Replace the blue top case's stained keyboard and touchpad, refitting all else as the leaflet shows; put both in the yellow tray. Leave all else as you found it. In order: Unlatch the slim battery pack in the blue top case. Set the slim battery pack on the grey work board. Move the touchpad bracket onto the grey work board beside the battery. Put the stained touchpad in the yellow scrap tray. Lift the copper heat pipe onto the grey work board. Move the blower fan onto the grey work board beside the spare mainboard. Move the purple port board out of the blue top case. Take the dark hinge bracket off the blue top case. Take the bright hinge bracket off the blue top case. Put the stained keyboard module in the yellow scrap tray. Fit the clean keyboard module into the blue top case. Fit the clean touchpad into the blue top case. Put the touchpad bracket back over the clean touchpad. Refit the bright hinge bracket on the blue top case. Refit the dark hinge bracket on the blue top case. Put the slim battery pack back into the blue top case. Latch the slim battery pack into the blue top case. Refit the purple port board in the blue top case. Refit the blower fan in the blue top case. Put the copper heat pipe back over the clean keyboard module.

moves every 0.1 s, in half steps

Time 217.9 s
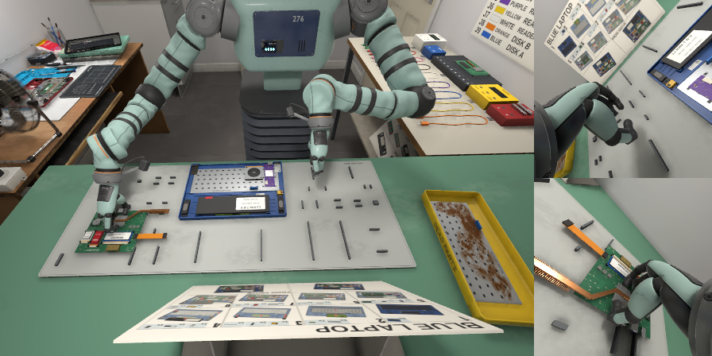C547 R404642340500600497486497401018t514517591i515559592m505537556e406607438 L534626371500600500496500600012t514478590i514443592m505464562e606595407

R502494502
R502488502
R502482502m500501498
R506474504
R514468510t500505498i501493497m500501500
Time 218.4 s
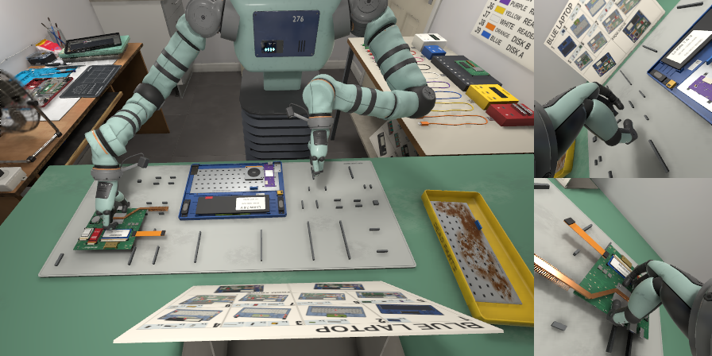C547 R405639341499600497486497401018t514517591i515559592m505538553e405606438 L534626371500600500496500600012t514478590i514443592m505464562e606595407

R536468527t500503498i500494497m500500502
R559474543m500499503
R575486555
R585492559
R587494562m500500502e523532530
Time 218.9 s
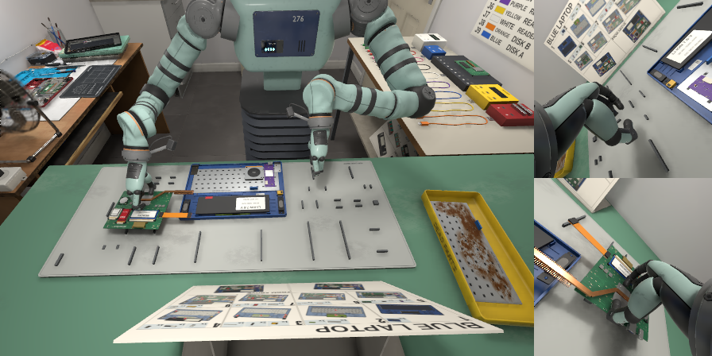C547 R423635353499600496486496401018t515518591i514559592m505537556e406610446 L534626371500600500496500600012t514478590i514443592m505464562e606595407

R587496562
R587496562
R587496562502498500500
R587496562
R587496562500498498500
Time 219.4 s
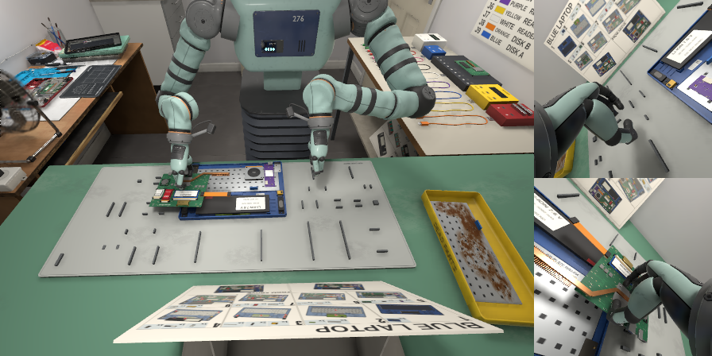C547 R447635369499600497486496401018t515518591i514559592m505537557e414619453 L534626371500600500496500600012t514478590i514443592m505464562e606595407

R587498562
R585498561t498502499
R577504555502498500500
R565510545
R541518531
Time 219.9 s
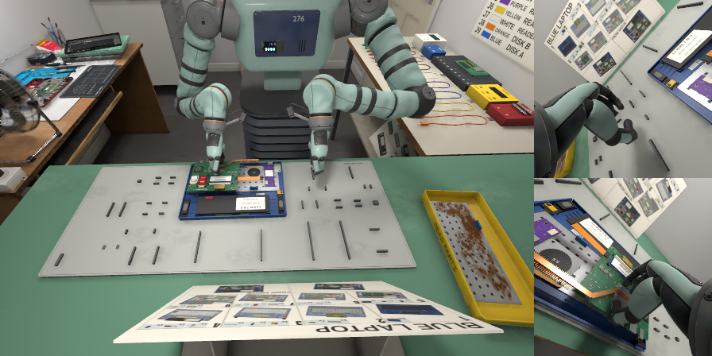C547 R465636382499600497487497401018t514518591i514559592m505537557e427626459 L534626371500600500496500600012t514478590i514443592m505464562e606595407

R518522514
R506516506
hold
hold
hold
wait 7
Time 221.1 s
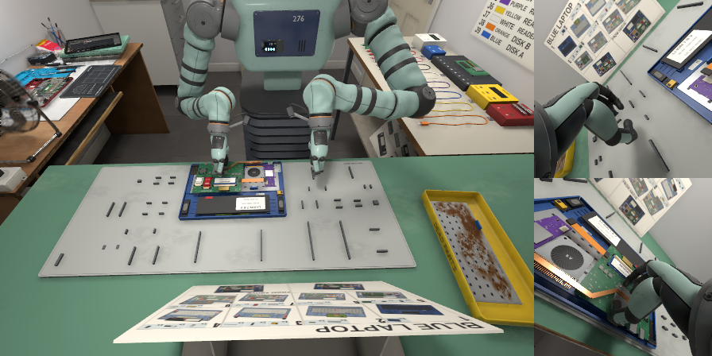C547 R468640384500600497488497401018t514518591i514559592m505537557e427627461 L534626371500600500496500600012t514478590i514443592m505464562e606595407

R500504500500496500500
R500510500500494500500
R500510502
R500508502
hold
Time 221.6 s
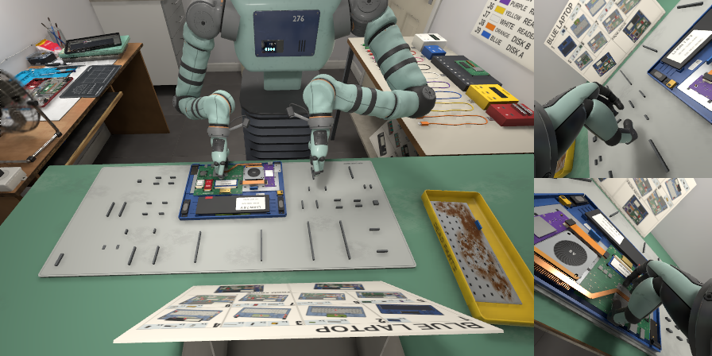C547 R468643384500600497490497401018t514518591i514559592m505537557e425626462 L534626371500600500496500600012t514478590i514443592m505464562e606595407

hold
R500498502i501495498
Rt500501500i501498500
Rt500499500i500501500
Rt500498500
Rt499497500i499502500
Rt499497500i499503500
Rt499495500i499505500
Rt500497500m500500502
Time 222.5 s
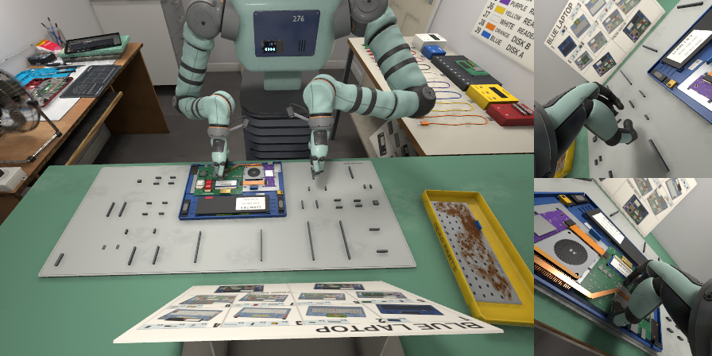C547 R468643384500600497490497401023t513514591i513563592m505537557e425626462 L534626371500600500496500600012t514478590i514443592m505464562e606595407

Rt500499500i500503499m500500503
Rm500500504
hold
hold
R502482502e498500490
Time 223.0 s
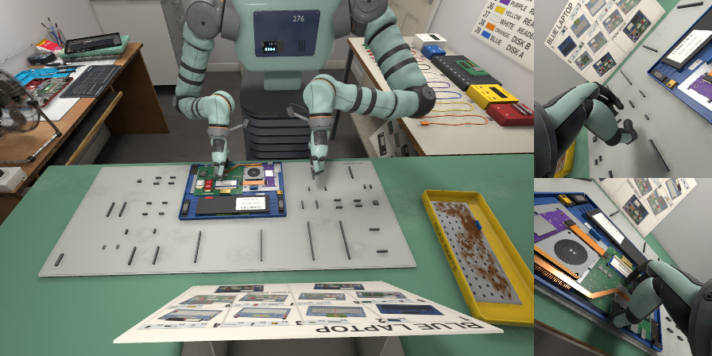C547 R468643384500600497490497401026t513513591i513566591m505537562e425626462 L534626371500600500496500600012t514478590i514443592m505464562e606595407

R498464500m500500501
R478450496
R456442491
R436446487
R422454483
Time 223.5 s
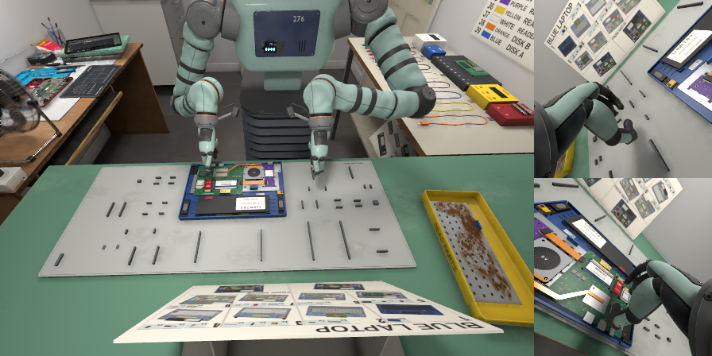C547 R461632382500600497490497401026t513513591i513566591m505537562e423624458 L534626371500600500496500600012t514478590i514443592m505464562e606595407

R414458481500500500500e444468493
R414460483e442464495
R418462483e452468497
R424464485e460472497
R438468487e470476497
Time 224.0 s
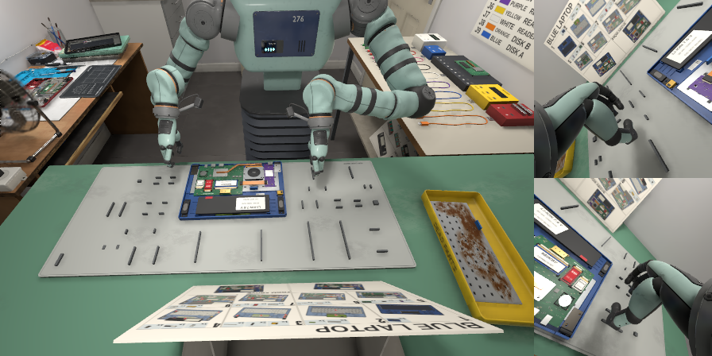C547 R436620377501600497491497400026t513513591i513566591m505537563e409616457 L534626371500600500496500600012t514478590i514443592m505464562e606595407

R454476491
R476486496
R494492500
R500496502
hold
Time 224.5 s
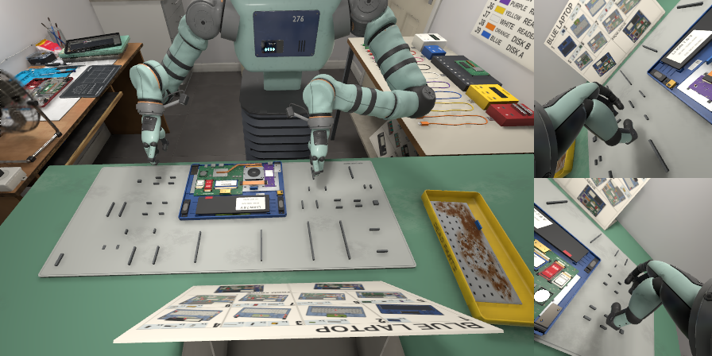C547 R429617375500600497490497400026t513513591i513566591m505537563e406613457 L534626371500600500496500600012t514478590i514443592m505464562e606595407

hold
hold
hold
hold
hold
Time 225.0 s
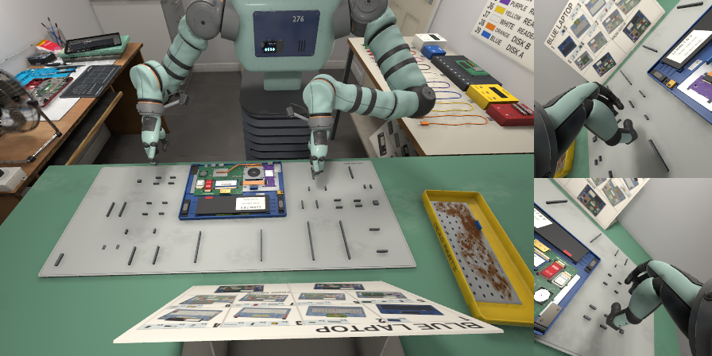C547 R429617375500600497490497401026t513513591i513566591m505537563e406613457 L534626371500600500496500600012t514478590i514443592m505464562e606595407

hold
hold
hold
hold
hold
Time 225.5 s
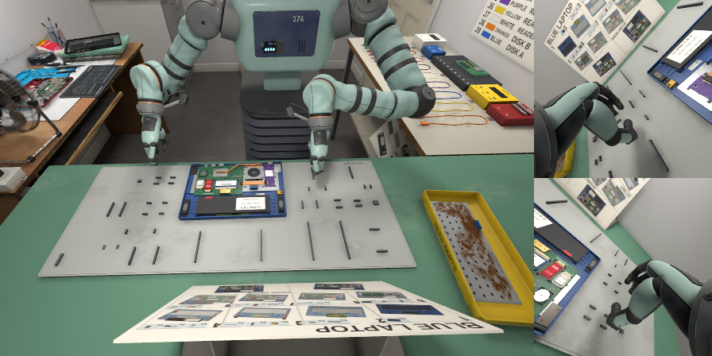C547 R429617375500600497490497401026t513513591i513566591m505537563e406613457 L534626371500600500496500600012t514478590i514443592m505464562e606595407

done
